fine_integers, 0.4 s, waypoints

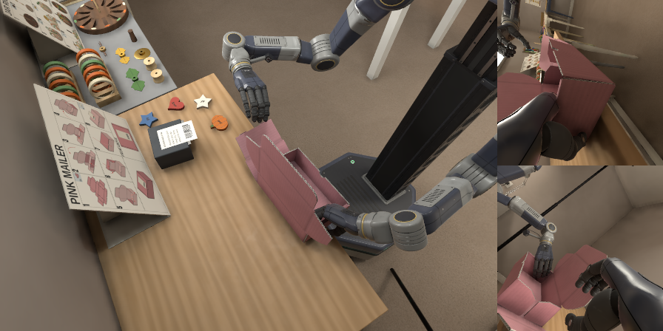R 463 -216 157, 28 67 -69, -1 72 70, 42, tips 15 18 124, 21 75 125, 4 75 126, -12 76 121, -27 78 109. L 477 122 24, 61 -3 -79, 3 100 -2, 4, tips 13 -44 122, 21 -63 124, 5 -63 124, -13 -62 121, -27 -64 109. Base. Camera 728 247 832, -21 -44 -87, -87 50 -5
46261,-21610,15665,1403,26560,10781,4210,1500,1819,12423,2096,7549,12546,360,7510,12563,-1231,7609,12126,-2742,7796,10945,47727,12179,2381,303,24807,-323,403,1313,-4413,12174,2073,-6329,12395,465,-6304,12395,-1269,-6222,12122,-2712,-6412,10902,0,0,0

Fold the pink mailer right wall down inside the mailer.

46937,-27257,11202,1829,27129,12569,4156,1509,1826,12425,2093,7552,12544,357,7512,12564,-1223,7538,12199,-2789,7846,10939,47697,11959,1508,342,24711,-129,0,1855,-6662,11017,2042,-5249,12030,479,-5848,12232,-1231,-5948,12033,-2720,-6403,10903,-3,-2,-1
